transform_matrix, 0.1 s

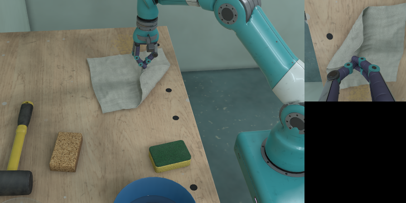R 404 -340 71, 4 6 -100, 100 6 5, 0, tips 0 -3 122, 10 -1 123, -10 2 123. Camera 553 650 840, -13 -72 -68, -99 14 4
matrix: -0.062 0.997 0.042 0.404 0.997 0.060 0.057 -0.340 0.054 0.045 -0.998 0.071; gripper: 0.000; thumb: 0.000 -0.003 0.122; index: 0.010 -0.001 0.123; middle: -0.010 0.002 0.123

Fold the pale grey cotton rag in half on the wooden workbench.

matrix: -0.300 0.953 -0.042 0.452 0.953 0.298 -0.059 -0.348 -0.044 -0.057 -0.997 0.072; thumb: 0.000 0.009 0.115; index: 0.010 -0.012 0.117; middle: -0.010 -0.008 0.118
